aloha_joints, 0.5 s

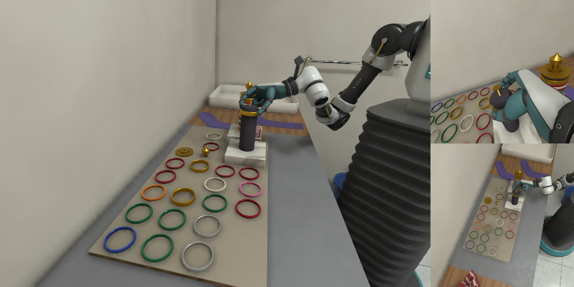R joints 1 20 128 -20 -73 99, 479 -365 208, 79 12 -60, 24 -96 13, 62, tips 15 7 124, 23 82 125, 6 86 126, -10 41 61, -21 40 56. Torso joints 338. Base. Camera 982 186 438, -49 -75 -45, -84 54 2
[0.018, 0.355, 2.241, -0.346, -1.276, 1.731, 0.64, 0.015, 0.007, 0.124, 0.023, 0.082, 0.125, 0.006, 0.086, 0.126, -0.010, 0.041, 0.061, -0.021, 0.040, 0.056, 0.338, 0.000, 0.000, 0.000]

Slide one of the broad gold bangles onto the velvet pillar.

[-0.011, 0.348, 2.217, -0.364, -1.230, 1.752, 0.49, 0.015, 0.011, 0.124, 0.023, 0.082, 0.125, 0.006, 0.082, 0.125, -0.010, 0.041, 0.061, -0.021, 0.040, 0.056, 0.338, 0.000, 0.000, 0.000]
